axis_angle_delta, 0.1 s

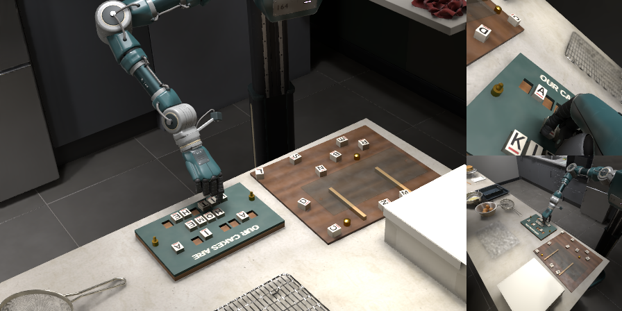R 441 -359 54, 1 1 -100, 96 28 1, 25, tips 15 19 124, 15 74 126, 6 43 71, -10 40 62, -22 39 55. Base. Camera 1990 -693 1268, -80 21 -57, 30 95 -7

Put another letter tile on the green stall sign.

position: 0.9 2.7 3.3; rotation: 0.74 0.27 -0.62 1.3; thumb: 0.0 -0.1 0.0; index: 0.0 0.0 0.0; middle: 0.0 0.0 0.3; ring: 0.0 0.0 0.2; little: 0.1 0.0 0.4
base: 0.0 0.0 0.0
